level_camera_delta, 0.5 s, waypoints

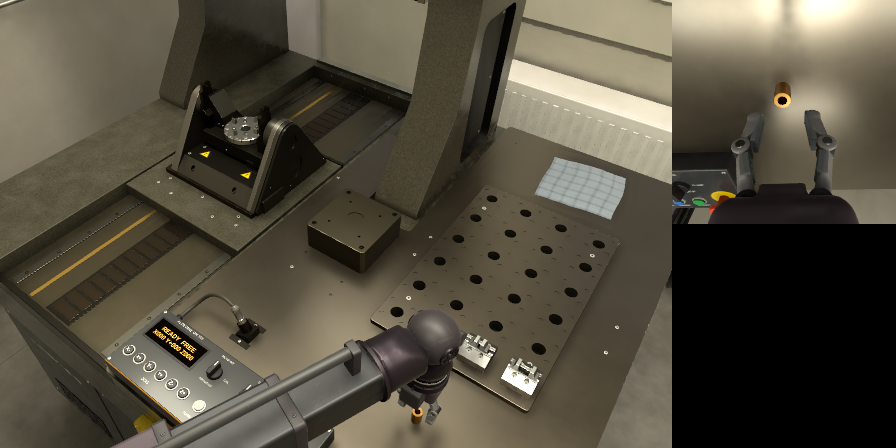R 131 825 448, -1 100 1, 80 1 -60, 38. Camera 1737, 0 69 73, 100 0 0

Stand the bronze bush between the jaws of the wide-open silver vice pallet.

R500526500
